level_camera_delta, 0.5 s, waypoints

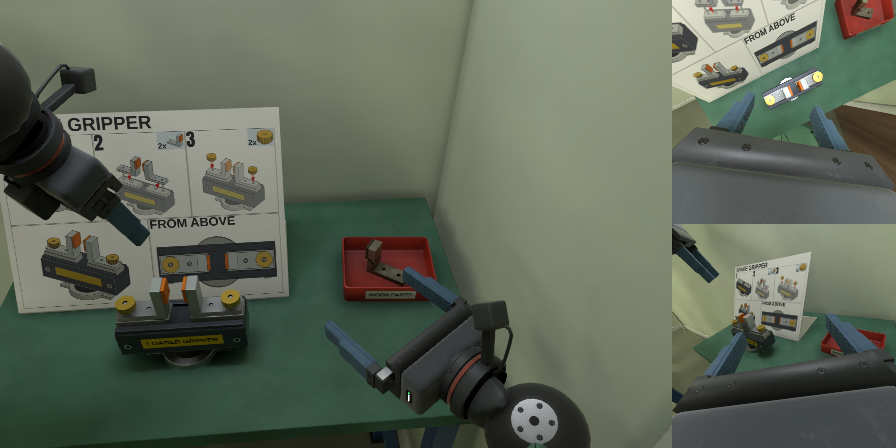R 53 463 388, -64 7 76, 76 -4 64, 110. L -249 392 450, 18 92 34, 84 3 -54, 78. Camera 1539, 1 66 75, 100 -2 0

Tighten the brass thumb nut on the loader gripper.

R500500500500500500500 L498499500500498499503
